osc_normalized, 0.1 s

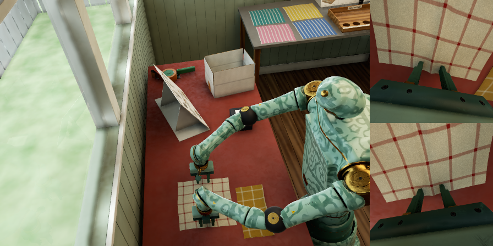R 614 -103 13, 0 1 -100, 100 1 0, 41. L 613 130 13, 0 0 -100, -100 -1 0, 41. Base. Camera 591 856 1353, 5 -72 -70, -99 3 -11

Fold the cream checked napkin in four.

[0.001, 0.002, 0.000, 0.000, 0.000, 0.000, 0.23, 0.001, -0.002, -0.003, 0.000, 0.000, 0.000, 0.25, 0.000, 0.000, 0.000]
